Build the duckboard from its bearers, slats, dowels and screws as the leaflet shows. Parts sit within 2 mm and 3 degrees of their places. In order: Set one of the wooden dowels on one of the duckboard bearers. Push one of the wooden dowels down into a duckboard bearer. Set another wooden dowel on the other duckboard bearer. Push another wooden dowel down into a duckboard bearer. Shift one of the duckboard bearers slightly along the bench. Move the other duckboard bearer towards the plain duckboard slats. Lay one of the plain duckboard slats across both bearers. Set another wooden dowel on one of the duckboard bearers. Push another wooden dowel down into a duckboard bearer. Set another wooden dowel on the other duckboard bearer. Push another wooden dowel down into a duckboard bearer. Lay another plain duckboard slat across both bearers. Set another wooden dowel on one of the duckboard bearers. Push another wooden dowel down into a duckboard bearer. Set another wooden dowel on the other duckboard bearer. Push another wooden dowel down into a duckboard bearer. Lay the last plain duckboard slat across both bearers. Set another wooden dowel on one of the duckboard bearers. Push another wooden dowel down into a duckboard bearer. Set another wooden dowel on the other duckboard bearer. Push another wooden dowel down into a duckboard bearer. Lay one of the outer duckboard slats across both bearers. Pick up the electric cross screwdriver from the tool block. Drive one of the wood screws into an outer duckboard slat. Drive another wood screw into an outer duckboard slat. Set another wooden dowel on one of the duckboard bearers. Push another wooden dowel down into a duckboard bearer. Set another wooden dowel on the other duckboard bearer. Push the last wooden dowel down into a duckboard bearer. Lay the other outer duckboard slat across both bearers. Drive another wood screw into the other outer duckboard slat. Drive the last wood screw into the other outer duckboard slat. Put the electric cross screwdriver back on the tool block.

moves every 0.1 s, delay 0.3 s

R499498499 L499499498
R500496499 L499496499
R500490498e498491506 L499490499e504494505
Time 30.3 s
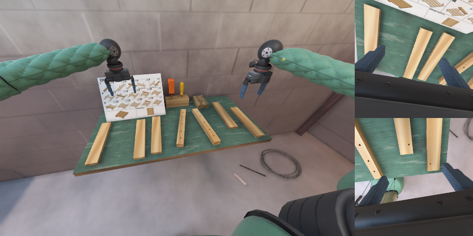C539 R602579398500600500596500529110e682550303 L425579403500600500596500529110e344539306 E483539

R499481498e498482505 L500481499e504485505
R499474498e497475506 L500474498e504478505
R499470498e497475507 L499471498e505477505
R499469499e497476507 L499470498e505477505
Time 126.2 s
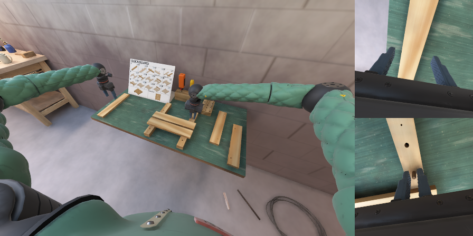C545 R528649397500600501592500461015e635562335 L370639444500600501592500462074e334558323 E511545

R500488499
R500489498
R501492499
hold
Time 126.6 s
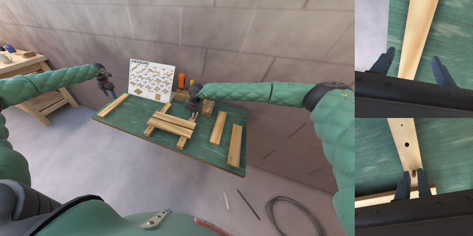C545 R528646397500600501592500461015e635561335 L370639444500600501592500462074e334558323 E511545

hold
R501499499500500500485
hold
hold
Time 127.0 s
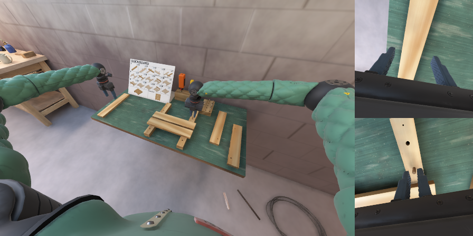C545 R528645397500600501592500461015e635560335 L370639444500600501592500462074e334558323 E511545

hold
R500500498
R501505498
R501510498
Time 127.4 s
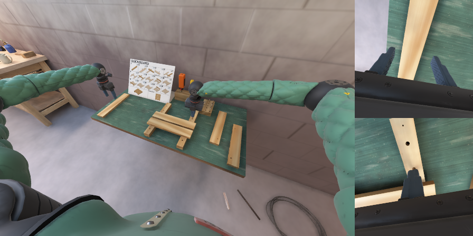C545 R528645397500600501592500461000e635560335 L370639444500600501592500462074e334558323 E511545

R502513498
R502518498
R502521497
R502521497
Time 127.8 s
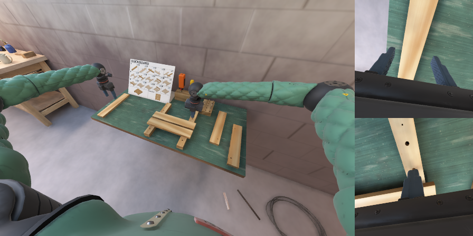C545 R528647398500600501592500461000e635561336 L370639444500600501592500462074e334558324 E511545

R503522497
R503523497
hold
R503521497
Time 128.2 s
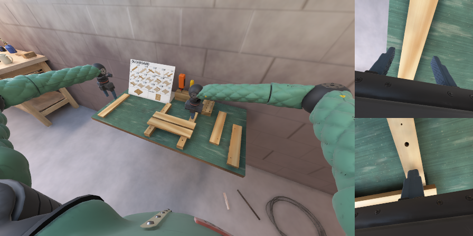C545 R528649398500600502592501461000e635563336 L370639445500600501592500462074e335559325 E511545

hold
hold
R502509498
R501499499
R500495499
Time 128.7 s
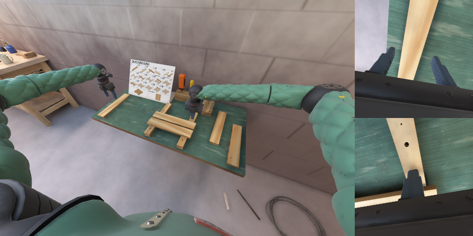C545 R528649399500600501592501461000e635564337 L370639445500600501592500462074e335559326 E511545

R501492500500500500519
R505483502
R511477508
R522482521e501491500
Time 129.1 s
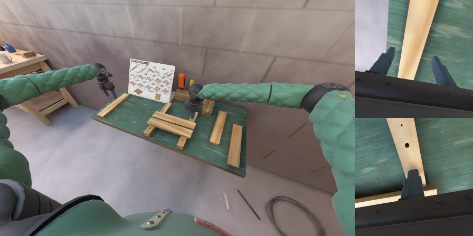C545 R528648397500600500592500461000e635562335 L370639444500600500592500462074e334558323 E511545

R532491532
R538495539
R537495538
R539494539500500500500
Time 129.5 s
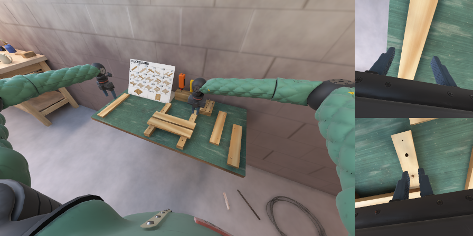C545 R538641408500600500592500461019e638558334 L370638444500600501592500462074e334558324 E511545

R538494538
R535495535
R530496530
R521501520
